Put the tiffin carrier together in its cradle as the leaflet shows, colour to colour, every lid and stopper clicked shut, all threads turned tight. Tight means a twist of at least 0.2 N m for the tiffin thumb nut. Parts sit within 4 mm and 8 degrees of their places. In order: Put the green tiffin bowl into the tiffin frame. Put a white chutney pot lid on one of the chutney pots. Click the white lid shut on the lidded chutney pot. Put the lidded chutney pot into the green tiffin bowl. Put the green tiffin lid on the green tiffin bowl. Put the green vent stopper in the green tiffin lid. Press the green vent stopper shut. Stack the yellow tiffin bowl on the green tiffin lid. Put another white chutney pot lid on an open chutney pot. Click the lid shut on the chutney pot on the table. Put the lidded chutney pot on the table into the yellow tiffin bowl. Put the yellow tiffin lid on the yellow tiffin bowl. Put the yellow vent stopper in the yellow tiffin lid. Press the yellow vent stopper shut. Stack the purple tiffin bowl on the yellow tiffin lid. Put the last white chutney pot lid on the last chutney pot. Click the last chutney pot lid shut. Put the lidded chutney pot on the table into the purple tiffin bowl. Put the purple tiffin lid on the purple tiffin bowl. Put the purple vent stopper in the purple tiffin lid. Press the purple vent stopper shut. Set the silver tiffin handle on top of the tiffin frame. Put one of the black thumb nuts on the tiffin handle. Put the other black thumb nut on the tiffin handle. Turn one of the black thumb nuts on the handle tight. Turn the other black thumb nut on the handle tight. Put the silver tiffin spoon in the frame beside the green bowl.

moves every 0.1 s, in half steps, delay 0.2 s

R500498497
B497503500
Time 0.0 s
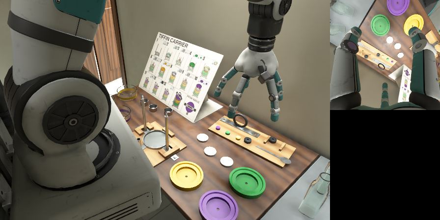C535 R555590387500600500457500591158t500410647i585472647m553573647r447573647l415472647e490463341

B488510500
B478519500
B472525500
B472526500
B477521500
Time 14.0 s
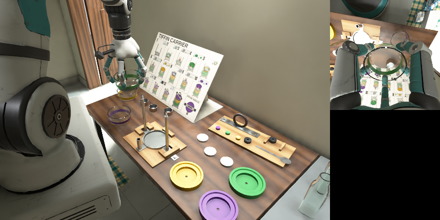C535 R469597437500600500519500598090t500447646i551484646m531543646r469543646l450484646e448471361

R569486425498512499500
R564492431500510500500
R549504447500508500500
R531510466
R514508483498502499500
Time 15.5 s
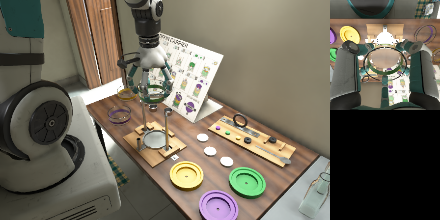C535 R486597419500600500529500596090t500447646i550483646m531543646r469543646l450484646e452468349

R500498497
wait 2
R500516497m491484496
R500538497
R500564497
R501582498
R500594497
R500598497
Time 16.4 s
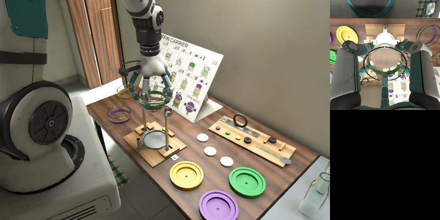C535 R486611419500600500529500596089t500447646i550483646m532542646r469543646l450484646e456472358

R498598499
R498594499
R498580496
R498562496
R500540497
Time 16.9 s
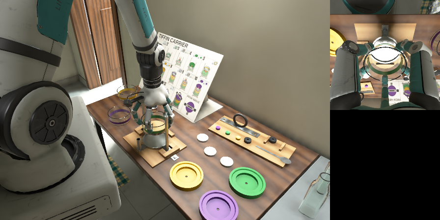C535 R486637419500600500529501596089t500447646i550483646m532542646r469543646l450484646e465484376

R500524497
R500510497i483506497m490485497l517504497
hold
hold
R498498499t500509499i487504498m492489498r507490499l513503498
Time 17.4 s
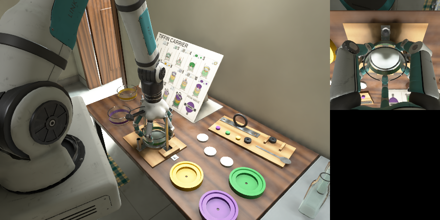C535 R486644419500600500529500596089t500447646i551483646m531542646r469542646l450483646e467489380

Rt500503500i495501500m497496500r503497500l504501500
Rt500499500i501500500m501500500r500501500l499500500
R500498497m501500500
Rt500499500i501500500m501500500r500501500l499500500
Rm500501500r499501500
Rt500497500i502499500m501502500r498502500l497499500
Rt500493500i506498500m504506500r496505500l494498500
Rt500494500i506498500l494498500
Rm503504500r497504500
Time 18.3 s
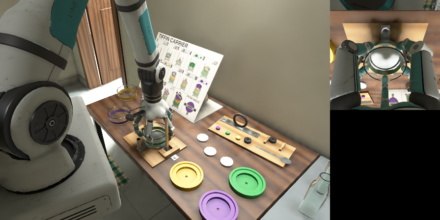C535 R486644419500600500529500596101t500441647i556482647m535547647r466547646l445482647e467489380

Ri502500500m501502500
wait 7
R500496497
R500484497
R500466497
R498444499
